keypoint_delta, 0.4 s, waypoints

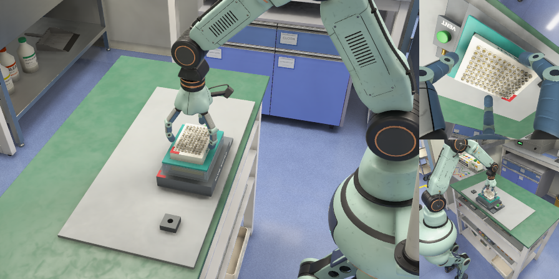R -47 782 966, 0 100 0, -28 0 -96, 105, tips 0 -61 147, 52 29 147, -53 29 147. Base. Camera 901, -1 64 77, 100 1 0

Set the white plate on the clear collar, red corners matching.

R525436490502500505500501495t500498500i502503500m498503500 B500500500
